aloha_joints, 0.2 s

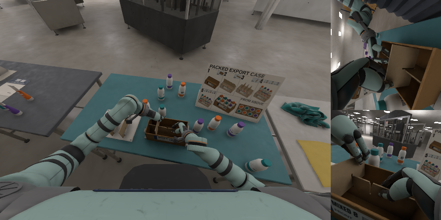R joints 2 25 -45 120 8 -65 100, 354 -42 72, 19 57 -80, 97 -22 8, 0, tips 13 34 105, 20 45 106, 6 44 105. L joints 26 28 -35 107 87 -81 -52, 403 39 120, 44 -19 -88, 38 92 -1, 0, tips 13 -34 104, 20 -46 106, 4 -44 105. Torso joints 406. Base. Head 0 53. Camera 70 0 649, 59 0 -80, 0 -100 0
[0.456, 0.491, -0.606, 1.864, 1.511, -1.407, -0.902, 0.00, 0.013, -0.034, 0.104, 0.020, -0.046, 0.106, 0.004, -0.044, 0.105, 0.031, 0.440, -0.786, 2.095, 0.142, -1.131, 1.747, 0.00, 0.013, 0.034, 0.105, 0.020, 0.045, 0.106, 0.006, 0.044, 0.105, 0.406, 0.000, 0.000, 0.000, 0.001, 0.926]

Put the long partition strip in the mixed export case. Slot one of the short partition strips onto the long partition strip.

[0.438, 0.481, -0.612, 1.842, 1.495, -1.385, -0.949, 0.00, 0.011, -0.046, 0.100, 0.019, -0.042, 0.104, 0.004, -0.037, 0.102, 0.031, 0.440, -0.786, 2.094, 0.141, -1.129, 1.747, 0.00, 0.013, 0.045, 0.100, 0.018, 0.038, 0.103, 0.005, 0.039, 0.103, 0.406, 0.000, 0.000, 0.000, 0.001, 0.926]
